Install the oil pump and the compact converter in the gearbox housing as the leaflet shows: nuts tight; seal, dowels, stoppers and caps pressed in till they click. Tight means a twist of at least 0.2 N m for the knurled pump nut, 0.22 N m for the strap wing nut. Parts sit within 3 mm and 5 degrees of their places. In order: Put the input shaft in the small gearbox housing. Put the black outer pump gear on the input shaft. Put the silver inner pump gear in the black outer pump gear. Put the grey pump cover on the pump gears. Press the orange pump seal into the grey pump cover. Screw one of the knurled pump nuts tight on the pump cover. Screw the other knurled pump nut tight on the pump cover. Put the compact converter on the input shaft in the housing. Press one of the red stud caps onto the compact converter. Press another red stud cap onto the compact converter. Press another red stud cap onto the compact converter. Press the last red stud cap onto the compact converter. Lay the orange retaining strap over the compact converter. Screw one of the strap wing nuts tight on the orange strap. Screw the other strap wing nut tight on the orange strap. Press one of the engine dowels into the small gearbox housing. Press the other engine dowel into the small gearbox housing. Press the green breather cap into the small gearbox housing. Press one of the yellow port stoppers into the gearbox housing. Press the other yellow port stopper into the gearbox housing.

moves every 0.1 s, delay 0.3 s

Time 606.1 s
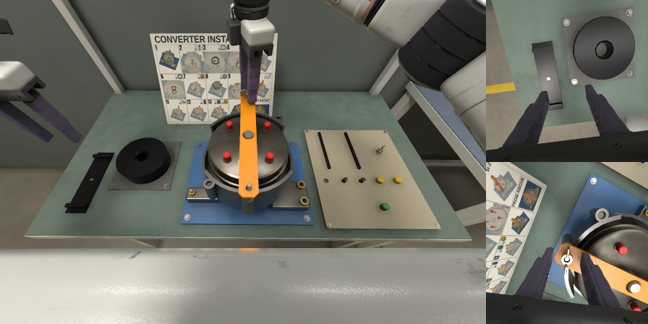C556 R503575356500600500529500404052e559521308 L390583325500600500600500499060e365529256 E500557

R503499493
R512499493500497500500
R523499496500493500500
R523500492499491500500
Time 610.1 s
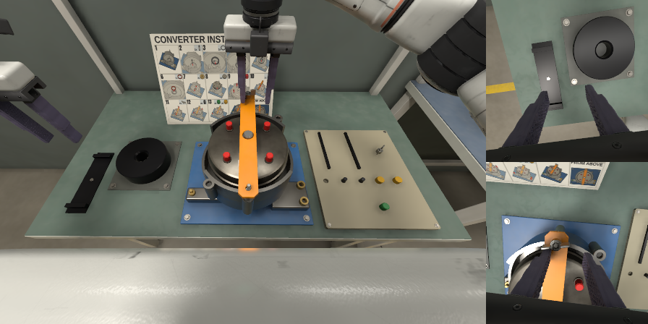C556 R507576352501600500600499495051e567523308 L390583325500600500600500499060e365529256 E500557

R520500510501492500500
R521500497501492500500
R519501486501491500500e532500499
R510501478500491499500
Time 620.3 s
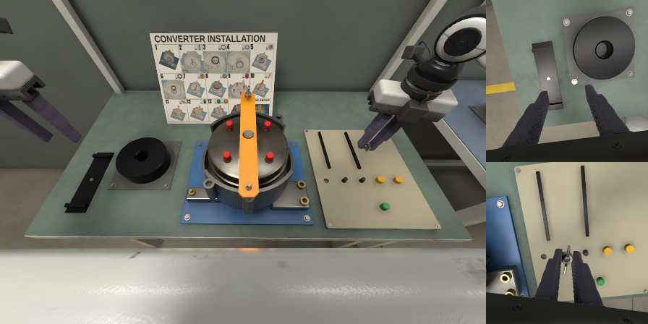C556 R581595328500600500597500477017e627533269 L390582325500600500600500499060e365529256 E500557

R455484478500482500500
R455485478500483501500
R456484478499483501500
R456484478499483501500
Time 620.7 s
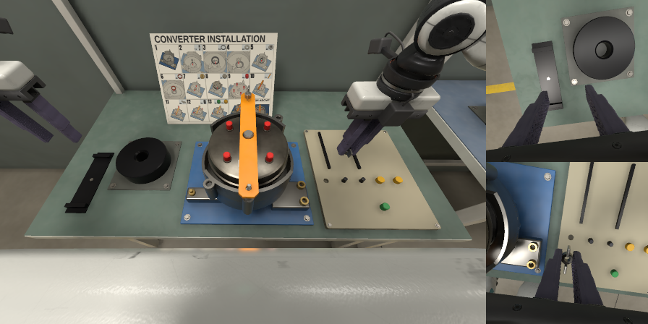C556 R561588318501600500600499504017e622531277 L390582325500600500600500499060e365529256 E500557

R455484478499483500500
R455484478500483500500
R456484479500483501500e462486524
R456484478499483501500e461478520
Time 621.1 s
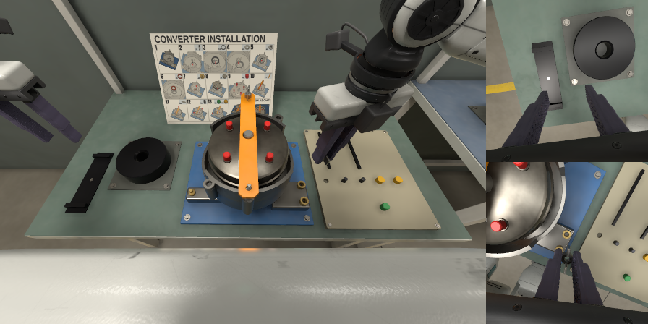C556 R541581308500600500595500530017e612528288 L390583325500600500600500499060e365529256 E500557

R456486478499483501500e459473516
R456487479500483501500e457479514
R461491481500485501500e459490512
R470496485500488501500e468495508
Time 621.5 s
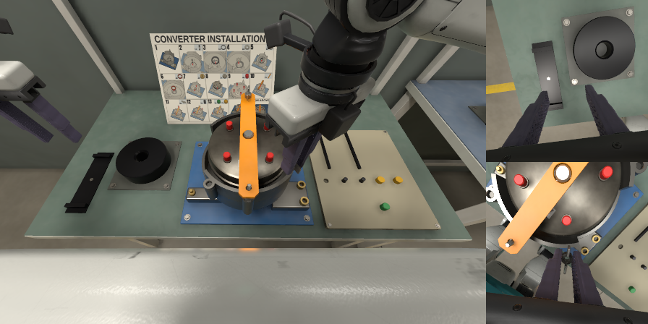C556 R521573298501600500584500554017e594521300 L390583325500600500600500499060e365529256 E500557

R482500491499492501500
R493500496
hold
hold
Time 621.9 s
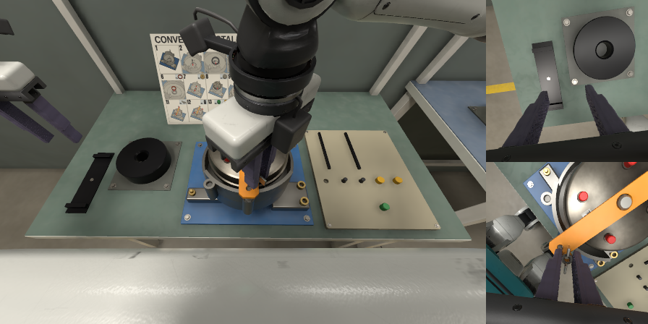C556 R504570290500600500570500572017e577514305 L390583325500600500600500499060e365529256 E500557

hold
R500507500
R501513500
R501514500
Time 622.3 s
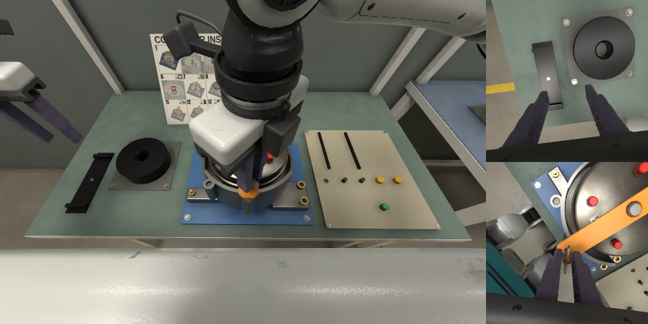C556 R502570289500600499568501574017e575514305 L390583325500600500600500499060e365529256 E500557

R500511500
R500507500
R500502500500503500500
R500502500500518500500
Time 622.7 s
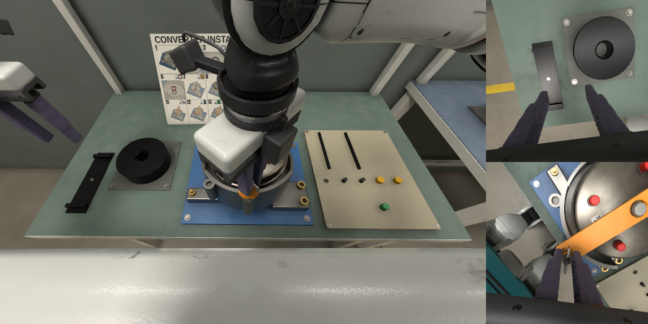C556 R502574289500600499568501574017e575517306 L390583325500600500600500499060e365529255 E500557

R500502500500535499500
R500502500500543499500
R500502500500544500500
R500502500500544500500
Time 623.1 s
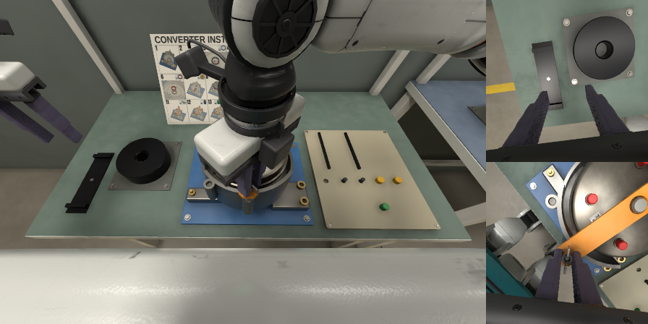C556 R502575289500600500576501565017e575517306 L390583325500600500600500499060e365529256 E500557

R500502500500544500500e503489497
R500502500500544500500
R500502500500544500500
R499502500500544500500
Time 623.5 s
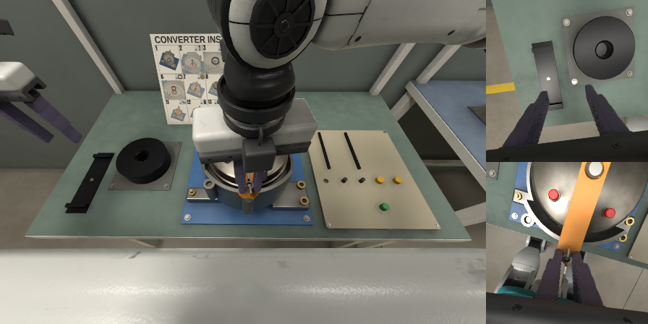C556 R502575289500600500600500505017e575513305 L390583325500600500600500499060e365529256 E500557

R499502500500541500500
R499502500500525500500
R499502500500509500500
hold
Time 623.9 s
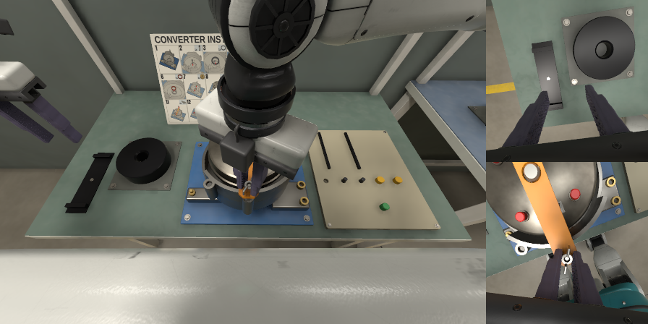C556 R502575289500600500581500442017e576509304 L390583325500600500600500499060e365529256 E500557

hold
R500500500
hold
hold
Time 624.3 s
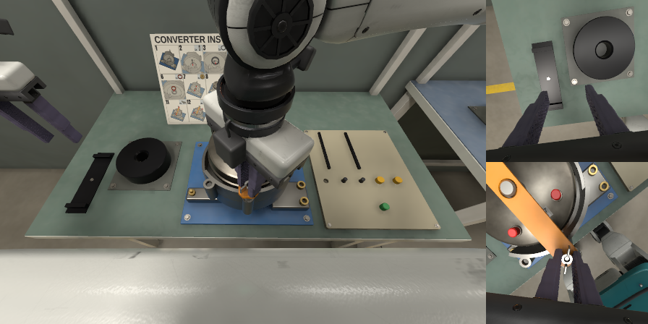C556 R502575289500600500566500425017e576507303 L390583325500600500600500499060e365529256 E500557

hold
R500500500500500500535
hold
hold
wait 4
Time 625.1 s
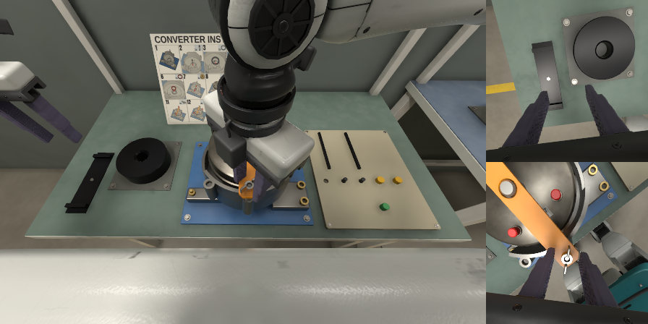C556 R502575289500600500566500425051e576507303 L390583325500600500600500499060e365529256 E500557

R497499503
R494498506
R486499501500497500500
R477500494500493500500
R475500498500491500500
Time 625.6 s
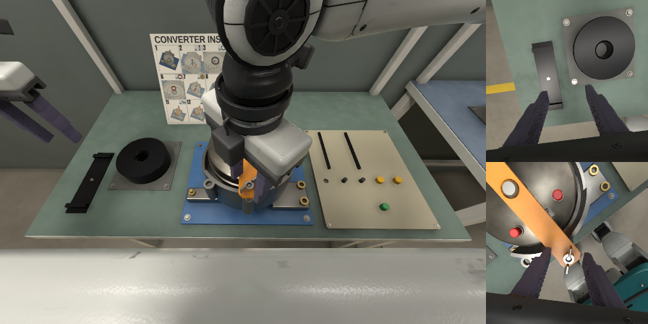C556 R501575290500600500566500425052e576507303 L390583325500600500600500499060e365529256 E500557

R479500508500491500500
R489500517500491501500
R500500524500491501500
R511501522500491500500
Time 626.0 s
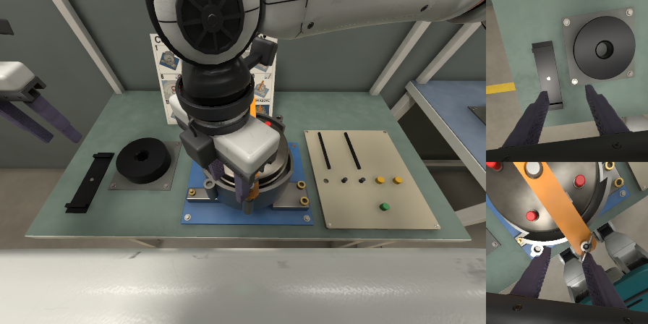C556 R493575290501600499574499432052e567507305 L390583325500600500600500499060e365529256 E500557

R519501517501491500500
R522500505501491500500
R520500492500491500500
R513500481500491500500
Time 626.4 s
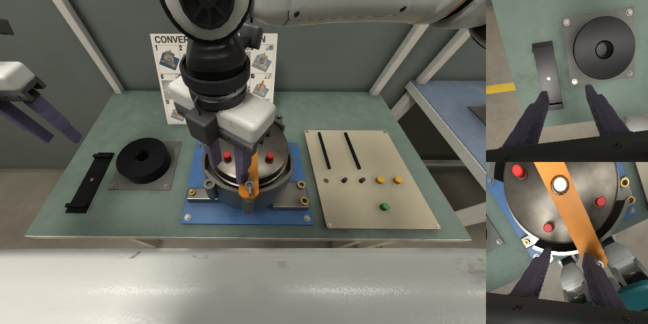C556 R494575298500600499582499443052e567510305 L390583325500600500600500499060e365529256 E500557

R504500473500491499500
R493500472500491499500
R483501474499491499500
R478500485499491500500
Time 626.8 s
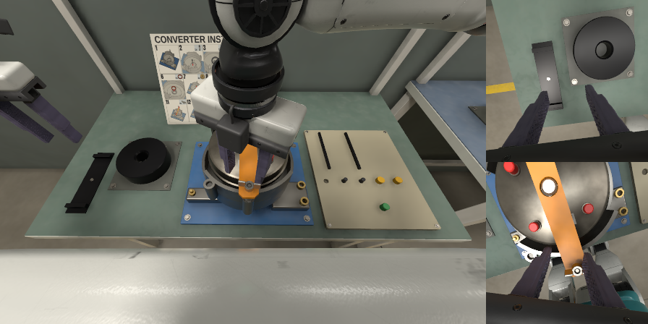C556 R500575294499600500589501455051e575511304 L390583325500600500600500499060e365529255 E500557

R477500499500491500500
R482500511500491501500
R489500521500491501500
R501500525500491501500
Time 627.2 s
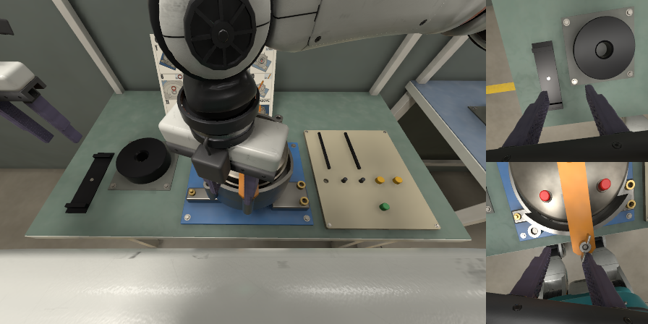C556 R493575286501600500595499468052e567510305 L390583325500600500600500499060e365529256 E500557

R511500523500491500500
R518500514500491500500e519500498
R521501501500491500500e521499497
R519501488501491500500e517501498
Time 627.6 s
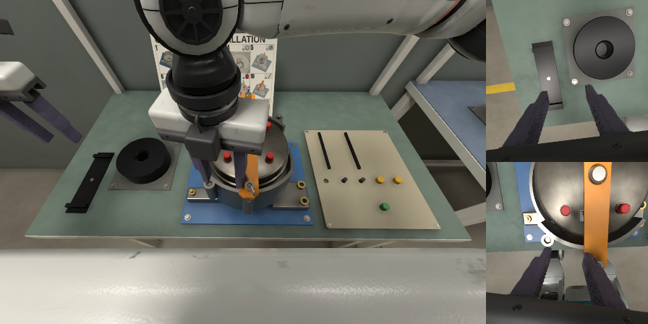C556 R491575294500600499598500482052e564512306 L390583325500600500600500499060e365529256 E500557

R514500477500491500500
R504500471500491499500
R494501470500491499500
R485500477499491500500
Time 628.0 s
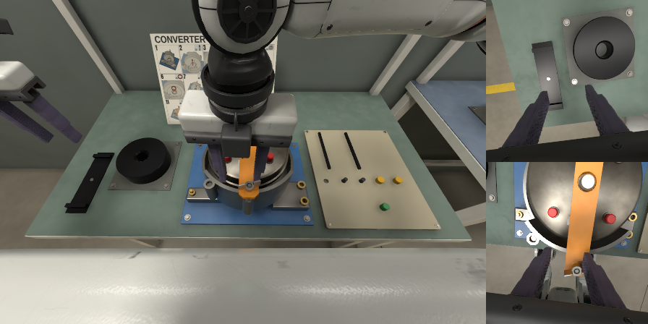C556 R499576293499600500600501496051e572513305 L390583325500600500600500499060e365529255 E500557

R480500489499492500500
R480500503499491500500
R482500515500491500500
R490500523500491501500
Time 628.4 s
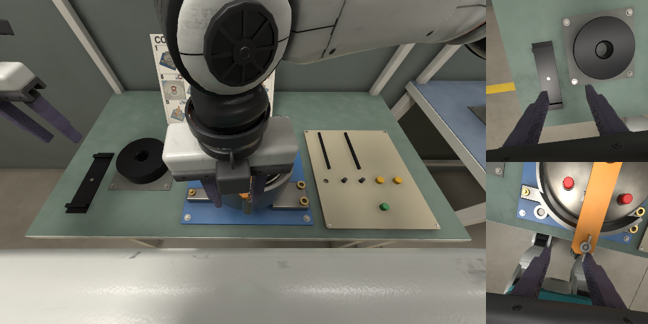C556 R495576282500600500600500510052e568512306 L390583325500600500600500499060e365529256 E500557

R500500526500491501500
R511500520500491501500
R519500510501491500500
R522500497501491500500
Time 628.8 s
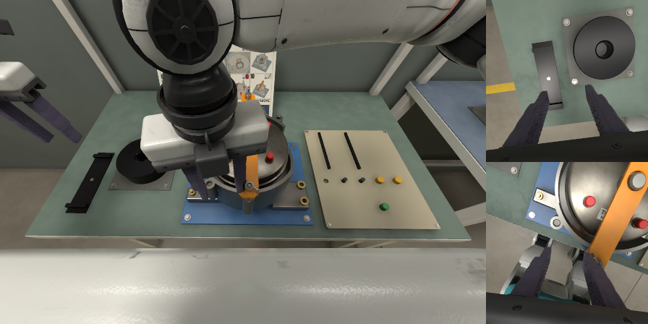C556 R490576289500600499597500524052e562513307 L390583325500600500600500499060e365529256 E500557

R522501485500491500500
R516501476500491499500
R508501470500491499500
R495500473500491500500
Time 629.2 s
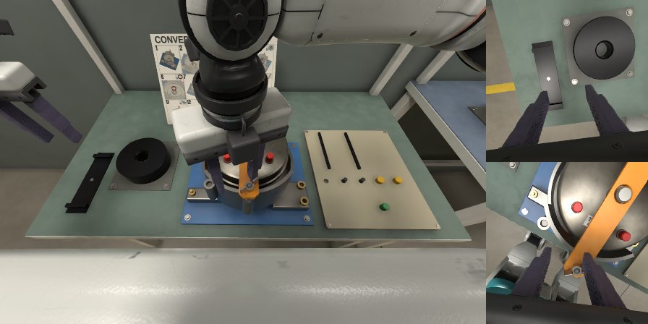C556 R497576291499600500593501537051e570515306 L390583325500600500600500499060e365529255 E500557

R485500482499491500500
R480500495499491499500
R478500507499492500500
R482500516500492501500
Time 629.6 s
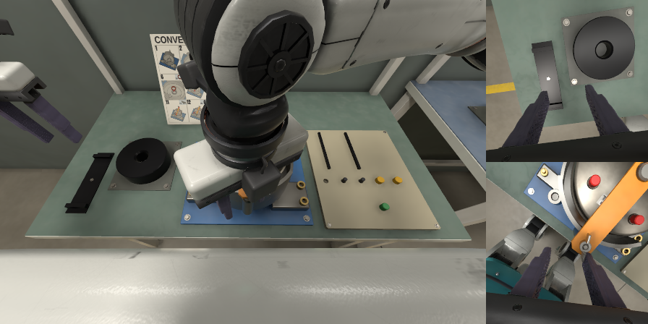C556 R499576280500600500587500550052e570515306 L390583325500600500600500499060e365529255 E500557

R490500523500491501500
R502500522500490500500
R513500517501491500500
R521500507501491500500e523499498
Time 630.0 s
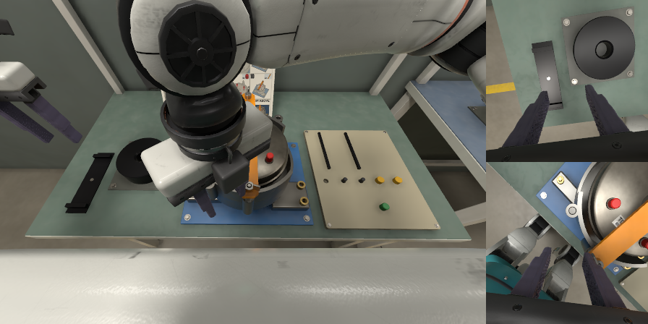C556 R491576284500600500579500561052e562516307 L390583325500600500600500499060e365529256 E500557

R527501496500491500500
R522501496500494500500
R514501502
R506501504
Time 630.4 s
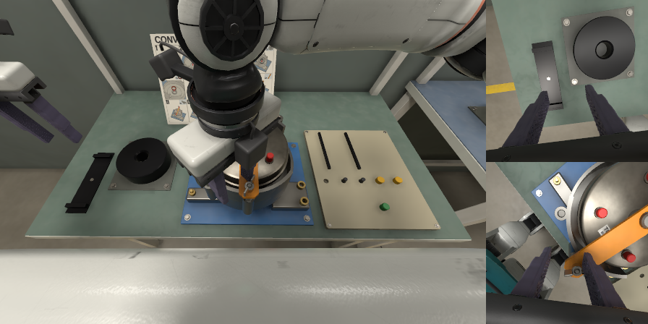C556 R497576289500600500570500572051e568517307 L390583325500600500600500499060e365529255 E500557

hold
hold
R501500500500500500460
R501500500500500500460
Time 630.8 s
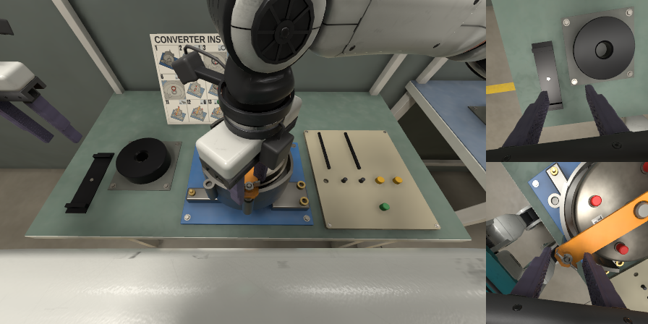C556 R502576289500600500567500574052e575518306 L390583325500600500600500499060e365529255 E500557

R500500500500500500460
R499500500500500500461
hold
hold
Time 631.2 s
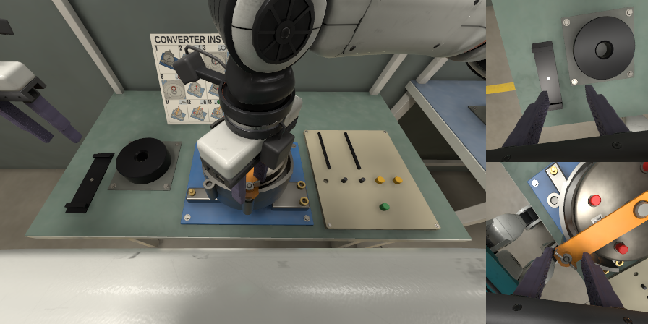C556 R502576289500600499567501574038e575518306 L390583325500600500600500499060e365529255 E500557

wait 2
R500499500500502500500
R500499500500516500500
R500499500500534500500
R500499500500543500500
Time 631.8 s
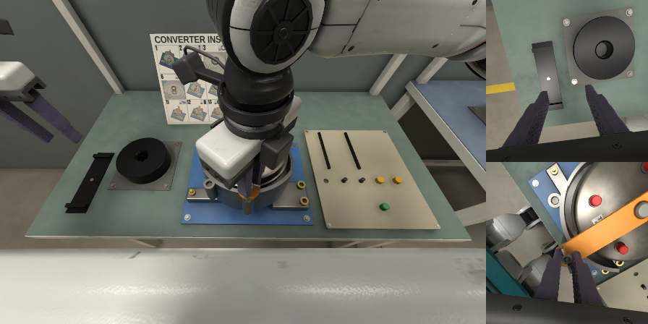C556 R502576289500600499567500574016e575518306 L390583325500600500600500499060e365529256 E500557

R500499500500545500500
R500499500500545500500
R500499500500544500500
R500499500500530500500
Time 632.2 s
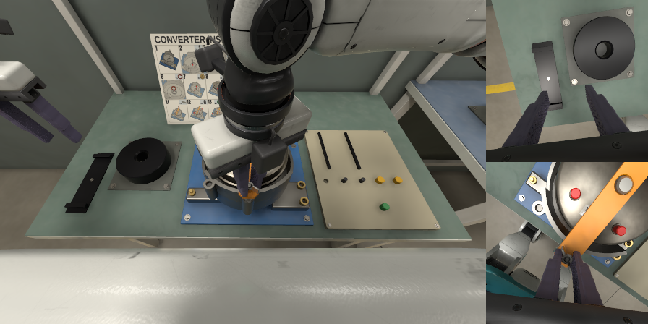C556 R502576289500600499592500539016e575516305 L390583325500600500600500499060e365529256 E500557

R500499500500512500500
R500499500500504500500
hold
hold
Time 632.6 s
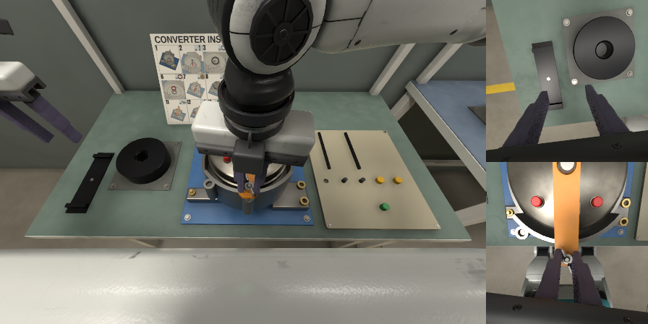C556 R502576289500600500598500482017e576513305 L390583325500600500600500499060e365529256 E500557

hold
hold
hold
R500498500
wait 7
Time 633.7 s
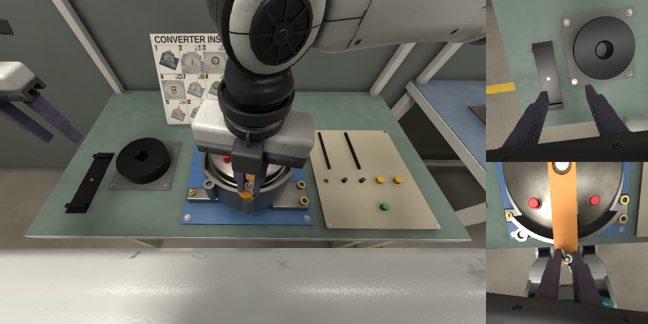C556 R502576289500600500598500479017e576512305 L390583325500600500600500499060e365529255 E500557

hold
R500498500500503500500
R500498500500515500500
R500498500500525500500
R500498500500519500500
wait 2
R500500500500500500500
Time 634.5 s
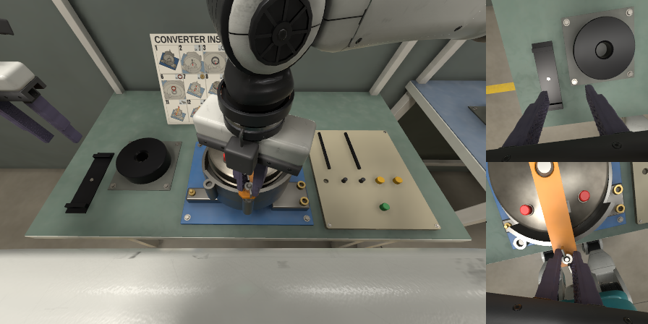C556 R502576289500600500592500460017e576511304 L390583325500600500600500499060e365529255 E500557

hold
hold
hold
R500500500500501500511
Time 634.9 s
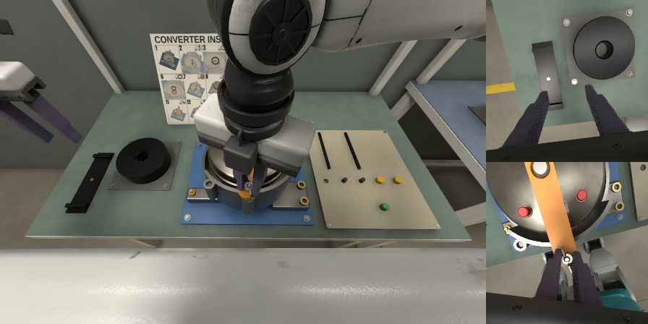C556 R502576289500600500591500459017e576511304 L390583325500600500600500499060e365529256 E500557

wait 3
R500499500
R500489500500503500500
R501477500
R504476501
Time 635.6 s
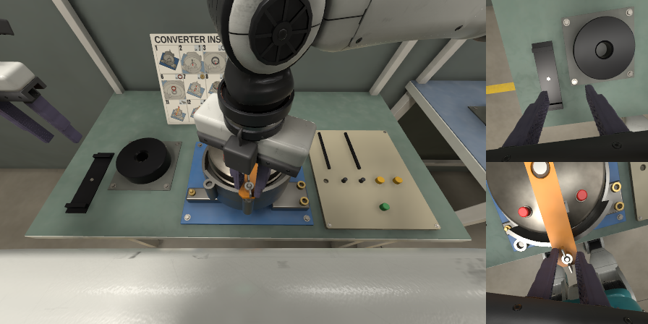C556 R502576289500600500591500458028e576511304 L390583325500600500600500499060e365529255 E500557

R508481503500499500500
R520492508500497500500
R533502513500494500500
R542512515500493500500
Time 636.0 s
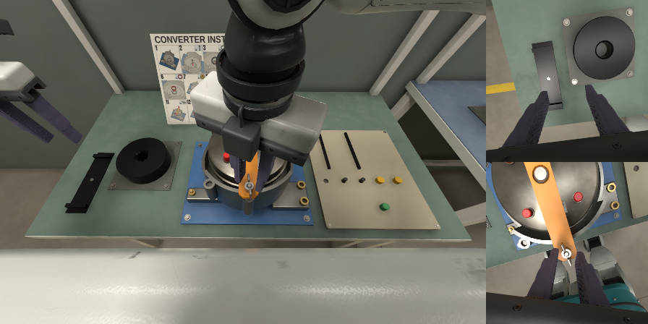C556 R503569289500600500590500456028e577508303 L390583325500600500600500499060e365529256 E500557

R545519516500493500500
R546523518500492499500
R545524518500492499500
R545525517500493499500
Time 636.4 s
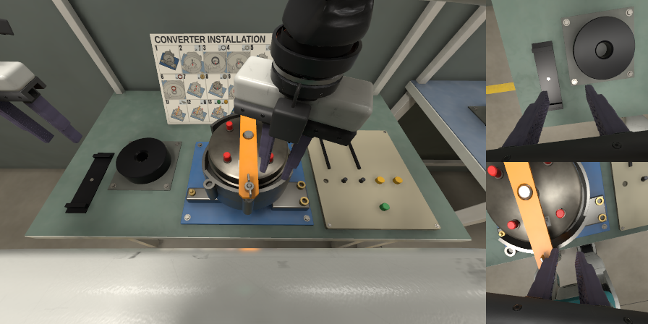C556 R516569294499600500593501463028e591512299 L390583325500600500600500499060e365529255 E500557

R545525517500493499500
R544526517500493499500e531514471
R543527516501493499500
R543527516501493500500
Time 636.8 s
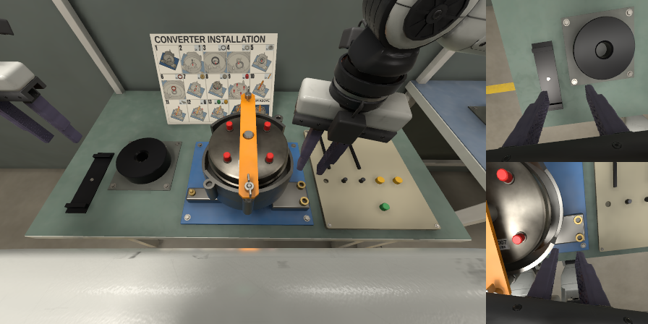C556 R536580302499600499597500474028e610522289 L390583325500600500600500499060e365529255 E500557

R543528516500493500500
R542530516500493499500
R540532516501493499500
R536535515501494499500
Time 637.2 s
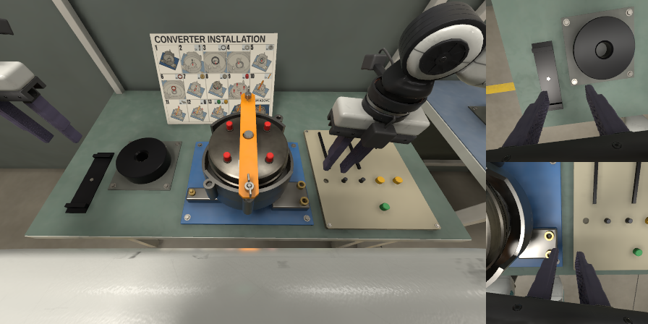C556 R556592309499600499599501485028e623529275 L390583325500600500600500499060e365529255 E500557

R532538512501495499500
R522535508501496500500
R512529504
R505517502
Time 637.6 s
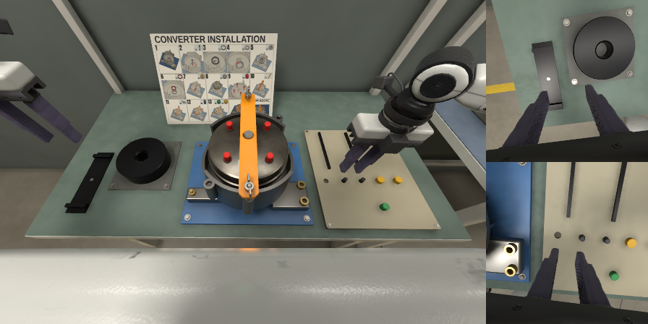C556 R574606316500600499600500495028e629534266 L390583325500600500600500499060e365529256 E500557

R501506501
Re499497502
R499499500500499500500
hold
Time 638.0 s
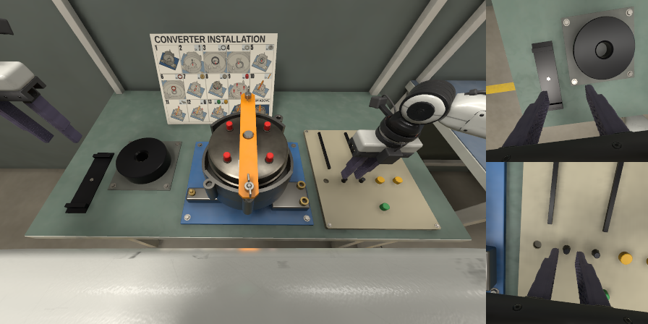C556 R581619318500600499600500499028e630537263 L390583325500600500600500499060e365529255 E500557

hold
hold
hold
hold
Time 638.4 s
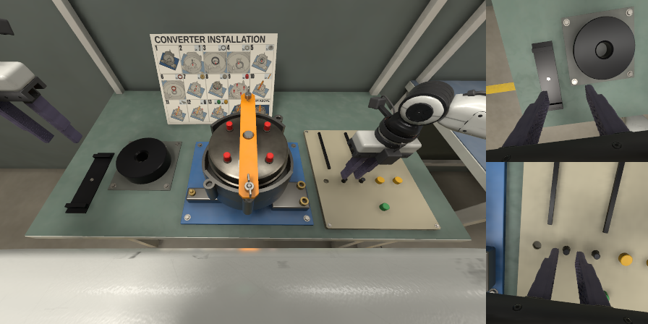C556 R581619318500600500600500499028e630537263 L390583325500600500600500499060e365529256 E500557

R500501501
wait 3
R499510499
R499519499
R500518500
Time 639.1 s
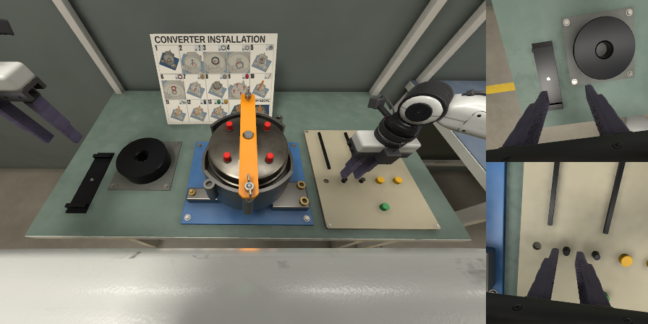C556 R580619318500600500600500499028e630537264 L390583325500600500600500499060e365529255 E500557

R500512501
R500506499
hold
R500500500
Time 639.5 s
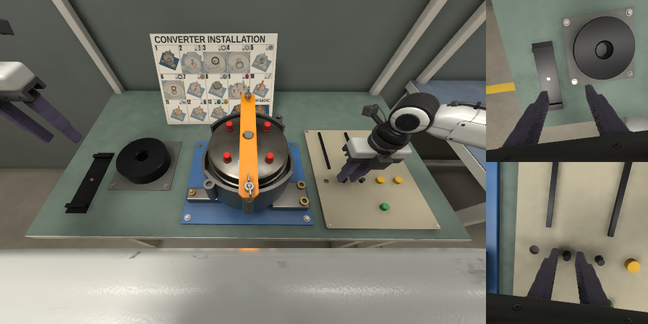C556 R580626318500600499600500499028e629539264 L390583325500600500600500499060e365529255 E500557

R500500501500500500472
hold
hold
hold
hold
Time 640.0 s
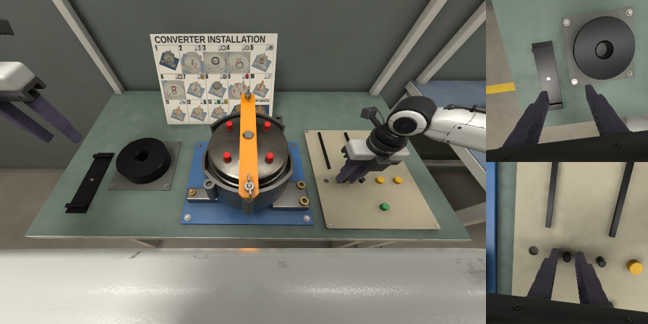C556 R580627318500600500600500499028e629539265 L390583325500600500600500499060e365529256 E500557

hold
R500498500
R500487500
R499474500
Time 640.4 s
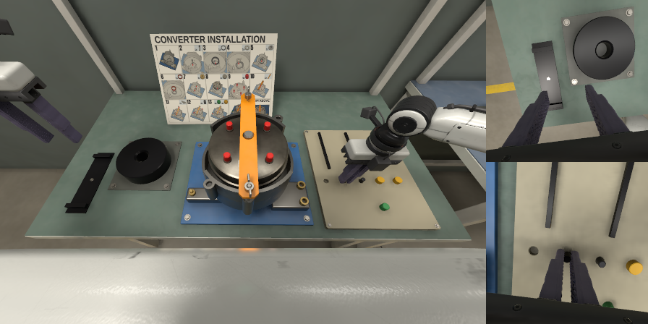C556 R580627318500600500600500499010e629539265 L390583325500600500600500499060e365529256 E500557

R493463498
R486456496
R476456494e495485512
R467460493e491486519
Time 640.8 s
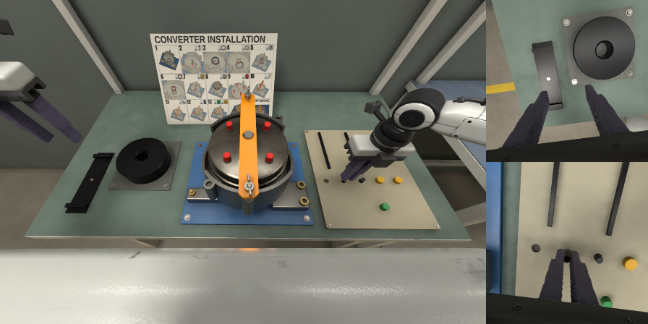C556 R580621318500600500600500499010e629538264 L390583325500600500600500499060e365529255 E500557

R462463492
R459466491
R456469490
R455471490
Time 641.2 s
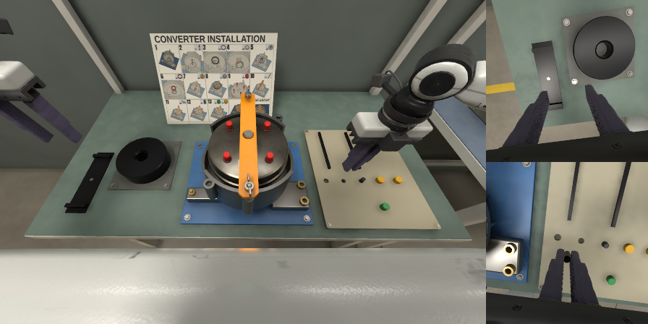C556 R570601316500600500600500499010e628532268 L390582325500600500600500499060e365529256 E500557

R455473490
R454474490
R453475490
R452477490e462481527
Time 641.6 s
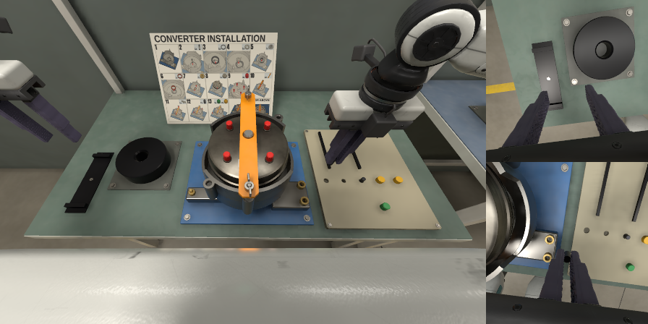C556 R551587312500600500600500499010e619527281 L390582325500600500600500499060e365529256 E500557

R451479489e460480524
R450481489
R449485489
R449490489
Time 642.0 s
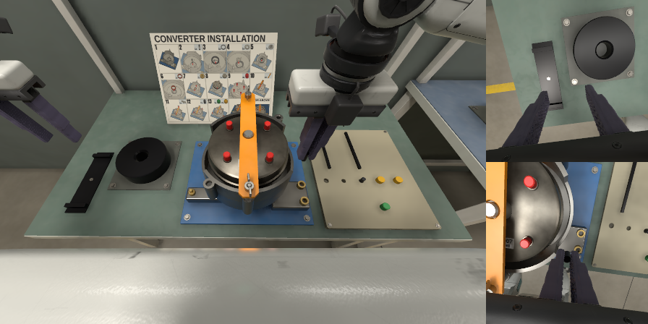C556 R530576307501600500600499499010e603519294 L390583325500600500600500499060e365529256 E500557

R448497489
R448504489
R450513490
R455520491
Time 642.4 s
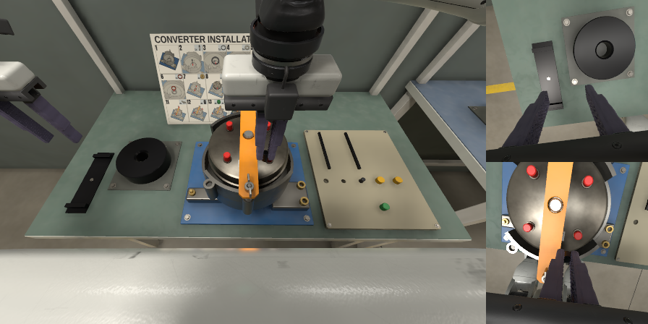C556 R507569303501600499600499499010e581513303 L390583325500600500600500499060e365529256 E500557

R468523493e471507502
R483522496
R493514499
hold
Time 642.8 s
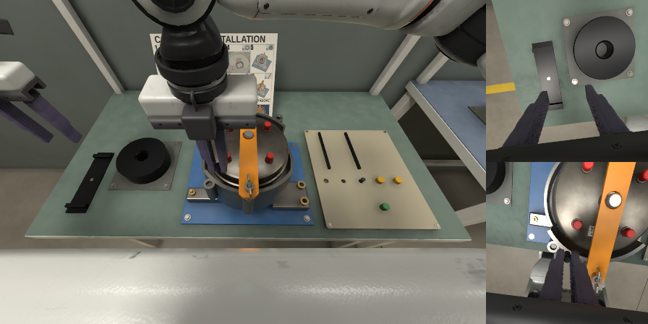C556 R485574298501600499600499499010e559513307 L390583325500600500600500499060e365529256 E500557

hold
hold
hold
R501507501
